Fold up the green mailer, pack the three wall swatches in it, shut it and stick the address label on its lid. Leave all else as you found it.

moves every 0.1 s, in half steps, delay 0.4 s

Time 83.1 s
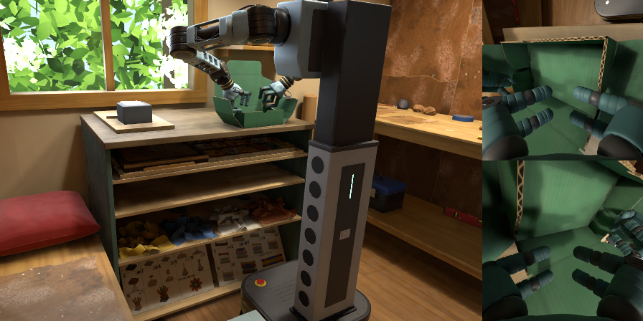C517 R531558684427568497453447429028t519477610i519521609m481521609r481479609e642499666 L508562657549580535435560454024t518520608i519480609m481480609r481517606e455494570

R609442522470498487500 Lr500509507
R617454545466496486500 Lr500509507
R620468565465496484500 Lt499504503r500510507
R620490579465496484500e514484494
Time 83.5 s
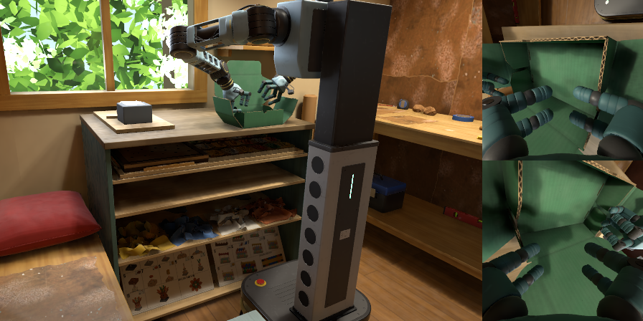C517 R535551683428569495452445431059t519462619i519537620m481537620r481463620e646496666 L508562657548580536435560453024t518520609i519480609m481480609r481517606e455493571

R617512584465496484500 Lr500510506
R605542579466496486500 Lr500510506
R590566569466496486500
R567576551472498488500 Lr500510506
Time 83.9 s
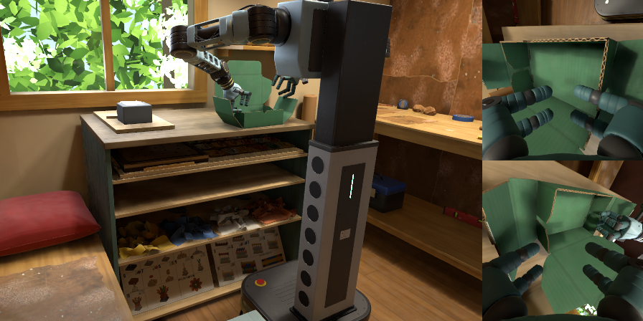C517 R553543689434573483448439440060t519462620i519538620m481538620r481463620e655491662 L508562657548580536435560453025t519521609i519480609m481480609r481519608e455493571

R546572536477500488500 Lr500510506
R524550521487500493500 Lt500503501
R510528510 Lr500511506
L500520497
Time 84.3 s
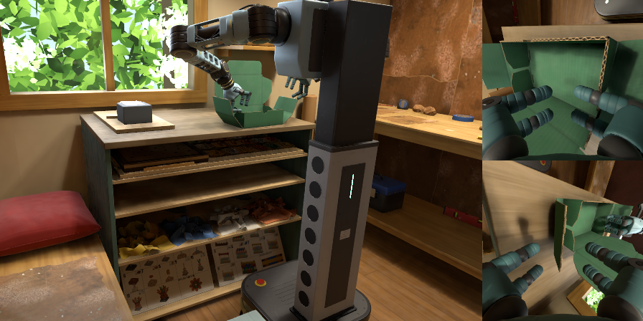C517 R571547701440573467445433451060t519462620i519538620m481538620r481463620e653492663 L508562657548580536435560453025t519521610i519480609m481480609r481520609e455493571

hold
hold
Lt500502501
hold
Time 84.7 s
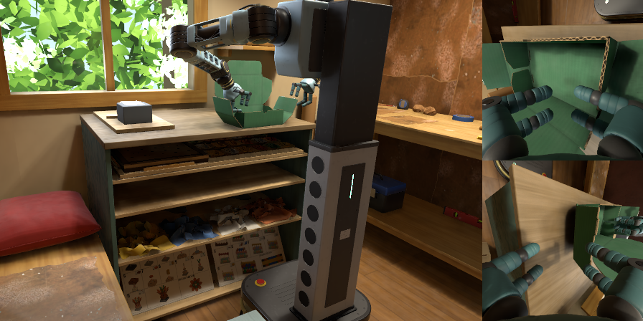C517 R577556705443572460442430458060t519462620i519538620m481538620r481463620e647496665 L508562657548580536435560453025t519521609i519480609m481480609r481520609e455493571

Lr500511506
R497500503 Lt500502502
R496500504
hold
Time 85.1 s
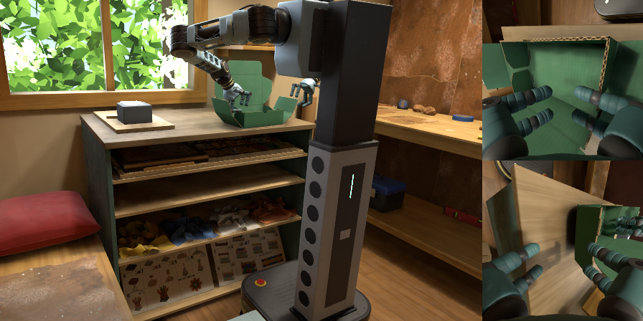C517 R577557706443572460442431458060t519462620i519538620m481538620r481463620e647496665 L508562657548580536435560453025t519521609i519480609m481480609r481520609e455493571

hold
hold
hold
R489514494499500499500
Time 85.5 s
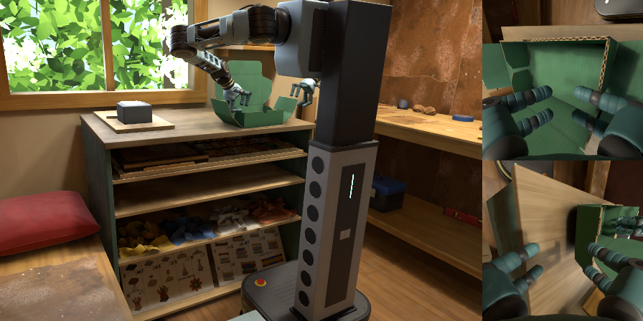C517 R577557706443572460442431458060t519462620i519538620m481538620r481463620e646496666 L508562657548580536435560453025t519521609i519480609m481480609r481521609e455493571

R479526487497500500500
R461536474494500506500 Lr500511506
R444534463491500511500
R431520453486500520500e484522498
R424502448480500525500
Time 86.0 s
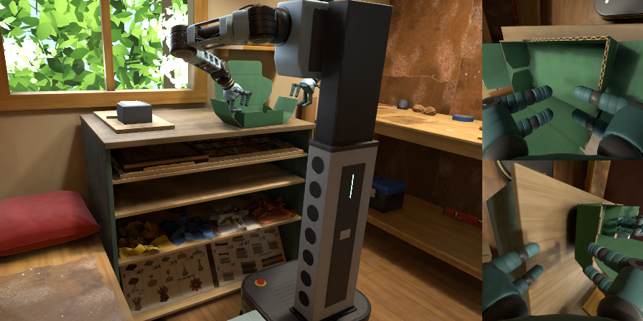C517 R577557706443572460442431458060t519462620i519538620m481538620r481463620e646496666 L508562657548580536435560453025t519520609i519480609m481480609r481521609e455493571

R420494444480500528500
R417492444481500527500 Lr500510506
R416496443486500520500
R416500443493500510500t500501500i500499500m500499500
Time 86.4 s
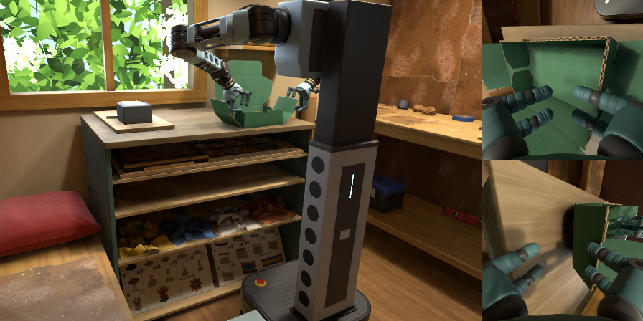C517 R570562701440567457445426461060t519462620i519538620m481538620r481463620e644500666 L508562657548580536435560453025t519520609i519480609m481480609r481521609e455493571

R421504446504500493500t500504499i500495499m500495499r500505499 Lt500503502
R427504451514500477500t500506499i500491498m500491498r500509498e487482513
R441508460526500463500t500508498i500488497m500488497r500512497e484462521
R454514470534500452500t500507498i500489497m500489497r500511497
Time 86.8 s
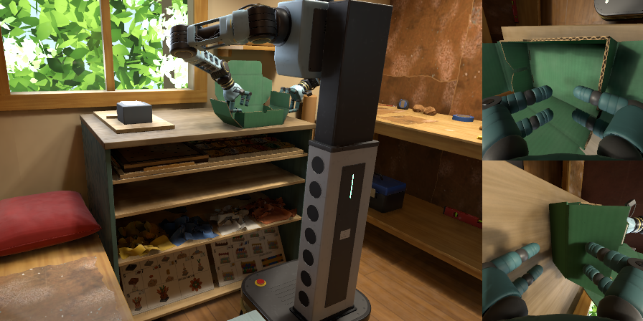C517 R557561692431553451457415469060t519462620i519538620m481538620r481463620e641504665 L508562657548580536435560453024t519520609i519480609m481480609r481521609e455493571

R468524479540500444500t500508496i500488495m500489496r500512495
R475534486543500441500t500507496i500491495m500491496r500509495
R483542491540500444500t500503497i500497497m500497498r500503497
R486546494533500454500t500497500i500504501m500504501r500496501
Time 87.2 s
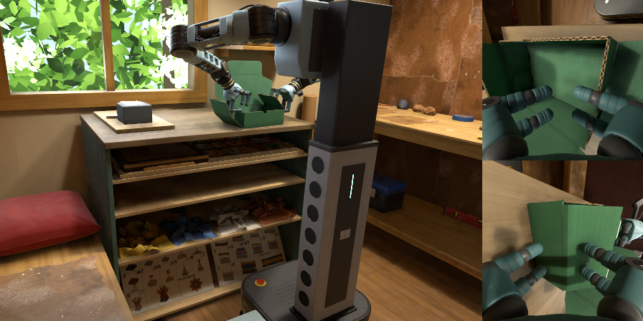C517 R546561683436561453450421465046t519468619i519530618m481530618r481470618e638503666 L508562657547580536435559453025t519520609i519480609m481480609r481521609e455493571

R489544497521500468500t500499495i500506495m500506495r500495496
R494538500i500506495m500506495r500495496 Lr500509505
R500530503503500494500t500494503i500493493m500492493r500495502
R504526504t500494506i500489496m500489496r500499504 Lr500509505
